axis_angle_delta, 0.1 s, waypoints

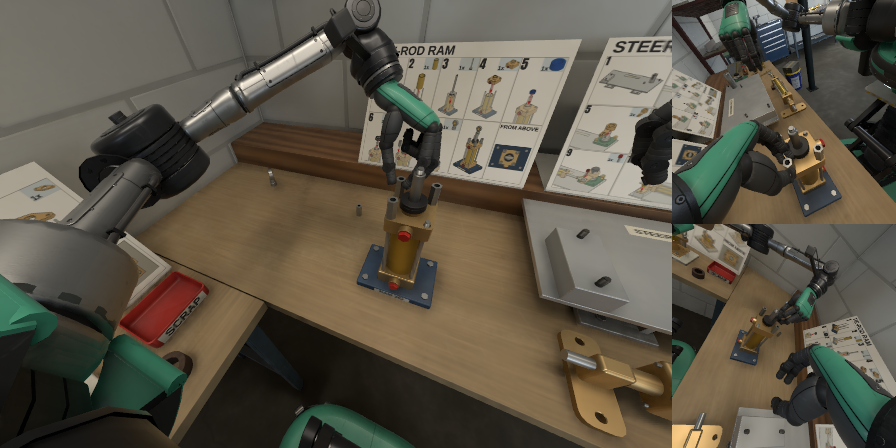R 442 -184 1121, 1 0 -100, 34 94 1, 26, tips 14 26 124, 24 67 125, 6 67 125, -10 40 66, -21 39 59. L 471 76 1046, -34 1 -94, 3 100 0, 11, tips 16 -34 124, 24 -59 126, 7 -60 125, -10 -40 58, -22 -40 53. Base. Head 24 36. Camera 154 35 1256, 63 33 -71, 40 -91 -7

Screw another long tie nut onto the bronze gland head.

right position: -0.1 0.1 0.0; rotation: -0.29 0.46 -0.84 0.9; thumb: 0.0 0.0 0.0; ring: 0.0 -0.1 0.0; little: 0.0 0.0 0.0
left position: -0.1 0.2 0.0; rotation: -0.01 0.01 1.00 36.5; gripper: 1.5; thumb: 0.0 0.2 0.0; index: -0.1 -0.3 -0.1; middle: 0.0 -0.2 0.0; ring: 0.0 0.0 -0.1; little: 0.0 0.0 0.0
base: 0.0 0.0 0.0
head: 0.0 -0.8
